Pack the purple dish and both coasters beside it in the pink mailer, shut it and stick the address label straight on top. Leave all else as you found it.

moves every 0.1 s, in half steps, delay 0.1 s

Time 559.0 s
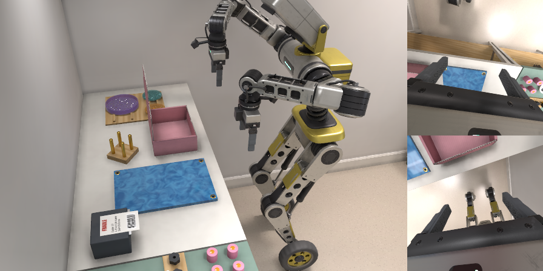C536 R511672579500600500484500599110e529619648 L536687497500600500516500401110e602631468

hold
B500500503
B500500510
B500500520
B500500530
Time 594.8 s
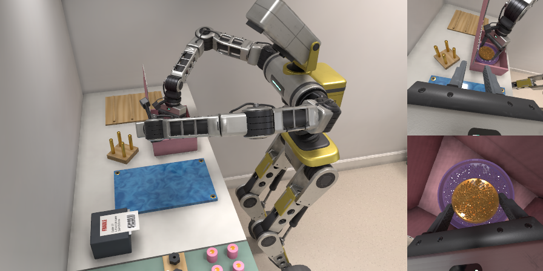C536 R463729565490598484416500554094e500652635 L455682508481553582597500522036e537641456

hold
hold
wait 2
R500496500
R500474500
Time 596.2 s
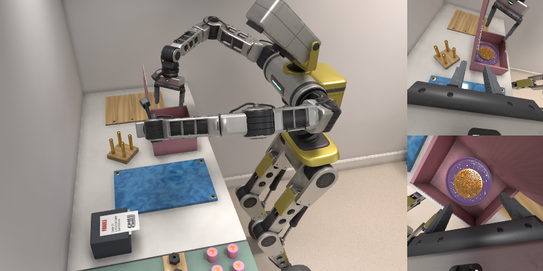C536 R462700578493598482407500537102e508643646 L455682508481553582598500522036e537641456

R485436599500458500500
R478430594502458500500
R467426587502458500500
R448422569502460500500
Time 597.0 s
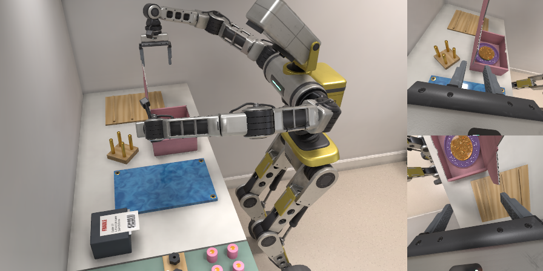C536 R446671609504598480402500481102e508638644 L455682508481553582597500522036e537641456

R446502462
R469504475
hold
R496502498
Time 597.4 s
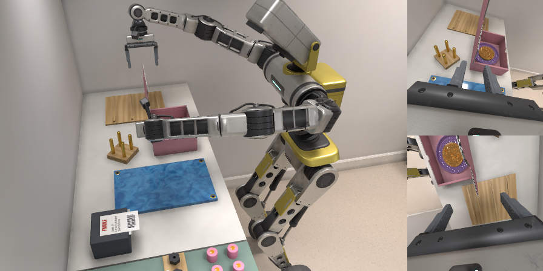C536 R435670602505598481402501478102e500637625 L455682508481553582597500522036e537641456

hold
R498502500500500500460 L500502500500500500490
R500518496500500500460 L496512518
R501542490500500500460e504512523 L490528541
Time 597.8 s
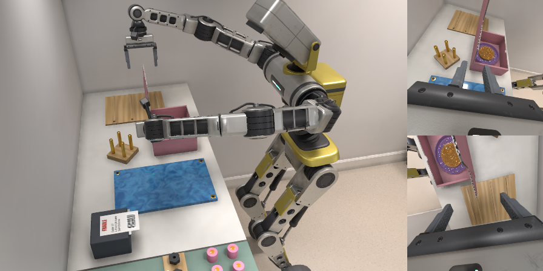C536 R434670602504598481402500478088e499637625 L455682508481553582597500522026e537641456

R501562488500500500464e505518529 L485540563
R503570486 L485546569
R503564486 L485540563
R503552490 L488534553
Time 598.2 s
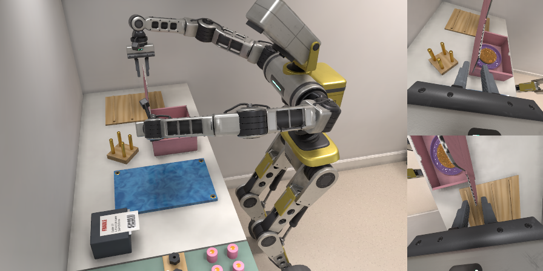C536 R435682599505598482402500478026e500641630 L453689520481553583598500522026e532645461

R501534494 L492522533
hold
R500500498
hold
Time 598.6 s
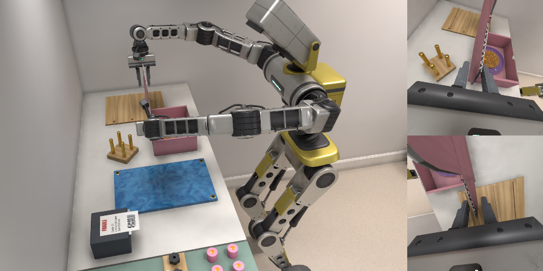C536 R435690598505598481402500478026e500645632 L451694527481553582598500522026e529648465

hold
R500500500
R500500500500500500474 L500500500500500500474
hold
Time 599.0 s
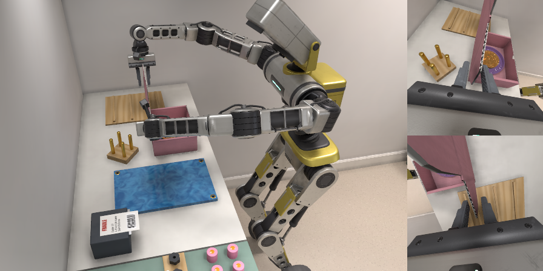C536 R435689598504598481402500478025e500645632 L451694527481553582597500522025e529648465

hold
hold
R502500500500502500500 L500500500500498500500
R504500500500510500500 L502500502500488500500
R510500501500522500500 L506500503500476500500
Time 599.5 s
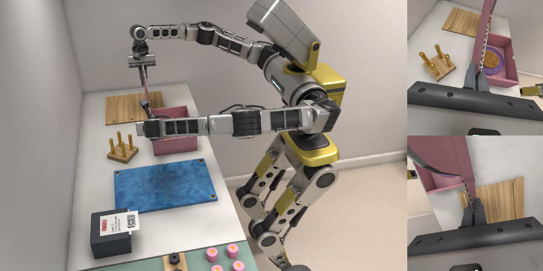C536 R435689598504598481402500479002e500645632 L451694527481553582597500523002e530647464

R516500502500538500500 L510500505500462500500
R520500500500548500500e522490539 L511500507500452500500
R523500496500556500500e522488537 L513500509500446500500
R523500494500560498500e523490533 L513500511500442500500
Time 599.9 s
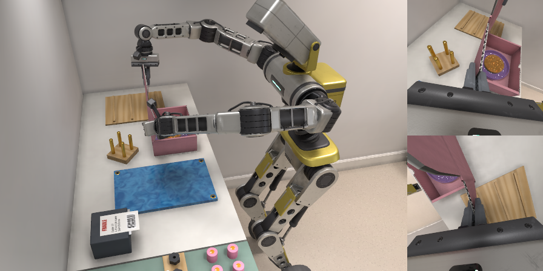C536 R438689598499598481400499503002e503644639 L453694528460553575588501547002e536640457

R523500492500562498500e519492526 L513500513500440498500
R523500490500562498500e516490520 L510500515500440498500
R521500488500562498500 L508500517500440500500e496436578
R522500486500562500500 L506500517500440500500e489452585
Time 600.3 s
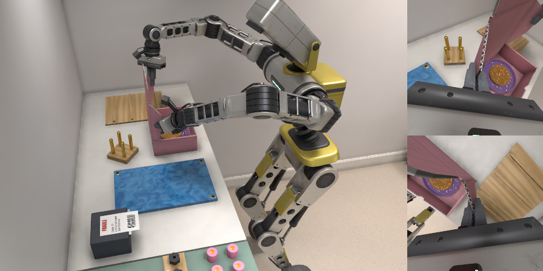C536 R443689597491598483411500546002e508642646 L455694530432553550559500580002e539626463

R520500484500560502500 L504500517500442502500e482478575
R520502484500556502500 L504500517500444504500e476506558
R518504484498554504500 L506502517499446508500e469526549
R520504484495552508500 L506504517501450510500e468530559
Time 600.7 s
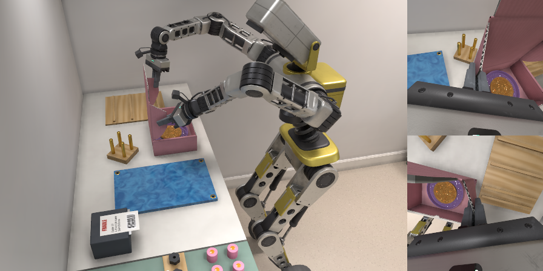C536 R447690594483598488439499579002e510640648 L457694533416552516519501598002e536620478

R522506486495548512500 L508504517500454514500e470526571
R521510490492542515500 L510506515500460518500e474528572
R523512492490534521500 L515510514499468524500e474540558
R524516499489526525500 L517512512497478528500e473552541
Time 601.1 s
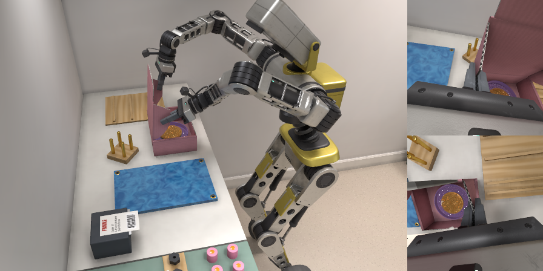C536 R451691591470595492470499595002e513639651 L459695536411543486485501599002e530626492

R524518503491514527500 L519514508495488532500e475558527
R524522505493504529500 L519516506493496531500e478558520
R523522507493500529500 L520516504493500531500e480560516
R523522507493500529500 L518518504493500531500e482564514
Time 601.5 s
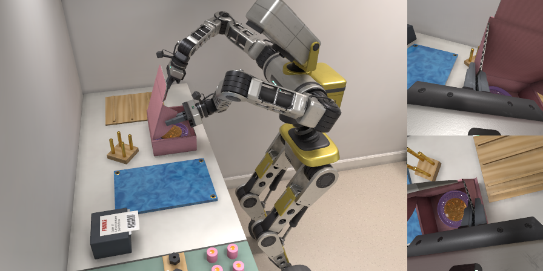C536 R456695591450586490481501598002e520643659 L463698538405522476475499597002e525637498

R520522504493500525500 L516516504493498527500e486562515
R514518503494500521500 L514514503495498524500e489558507
R510514501497500514500 L510510503496500516500e493542505
R508508501497502508500 L506506501497500512500e496528500
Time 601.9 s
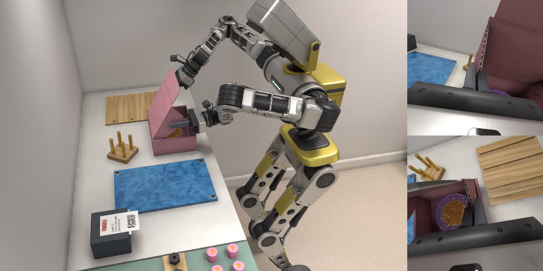C536 R460699592434573485480502598002e525650665 L467701539403501475475498597002e522650501

R504504500
R502502500500500500500 L500502500
R500500500
L500500500
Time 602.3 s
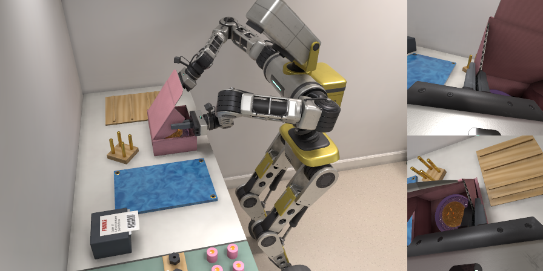C536 R461700592430570485481502598002e526651666 L467702539403497475475498597002e521653501

R500500500500500498540
R500500500500500498540
R500500500500500498540
R500500500500500500517
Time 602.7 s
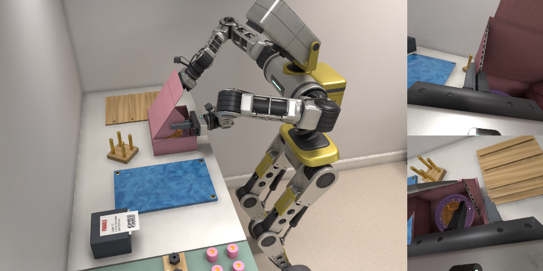C536 R461700592431571485481502598042e526651666 L467702539403497475475498597002e521653501

hold
hold
R504494500
R518474504500500496500
